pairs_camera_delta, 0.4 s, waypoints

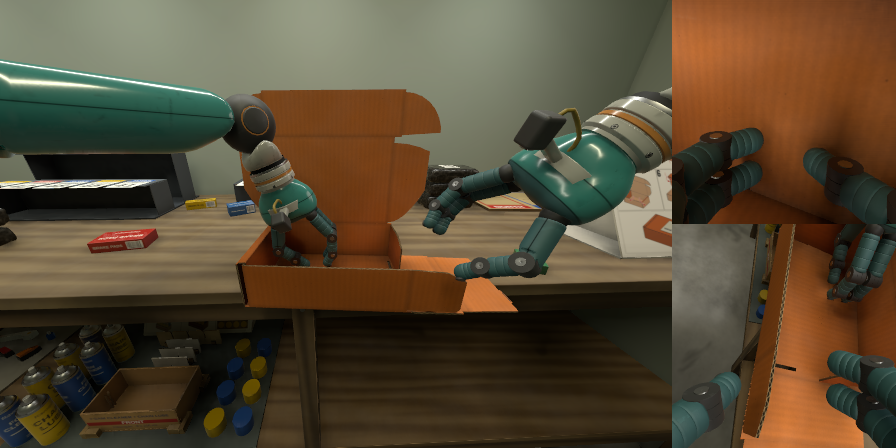R 140 23 268, -62 59 52, -12 -72 68, 53, tips 0 -36 146, 12 35 147, -12 34 147. L -38 62 403, 34 82 45, -94 32 12, 25, tips 0 21 145, 12 -21 147, -12 -21 147. Base. Head -2 23. Camera 1057, 0 -92 -38

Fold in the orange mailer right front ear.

R: position x=+10 y=+22 z=+52 rotation rx=+0.1 ry=-0.6 rz=+0.0 grip=+1 thumb thumb_x=+0 thumb_y=+0 thumb_z=-1 index index_x=+0 index_y=+0 index_z=+0 middle middle_x=+0 middle_y=+0 middle_z=+0 | L: position x=+0 y=+13 z=+7 rotation rx=-0.2 ry=+0.3 rz=-0.5 grip=+16 thumb thumb_x=+0 thumb_y=+16 thumb_z=+4 index index_x=+0 index_y=+0 index_z=+0 middle middle_x=+0 middle_y=+0 middle_z=+0 | base forward=+0 left=+0 turn_left=+0.0
